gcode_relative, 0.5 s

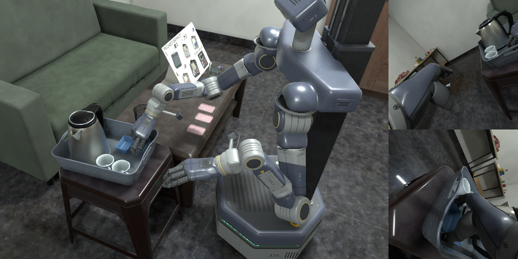R 602 13 551, 33 -12 -93, 35 94 0, 77, tips 15 0 124, 24 92 126, 7 93 125, -10 42 56, -22 42 51. L 420 349 700, 40 0 -91, -91 0 -40, 96, tips 15 12 123, 21 -106 124, 4 -106 125, -13 -107 122, -28 -104 102. Base. Camera 425 1017 1477, -3 -77 -64, -100 2 3

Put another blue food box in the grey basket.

T1 G91 G1 X-0.4 Y-0.3 Z-18.5 A0.0 B0.0 C0.0 S62.3
T1 M100 (thumb) -0.1 -4.9 -0.5
T1 M100 (index) 0.1 2.1 -0.4
T1 M100 (middle) 0.0 3.1 0.3
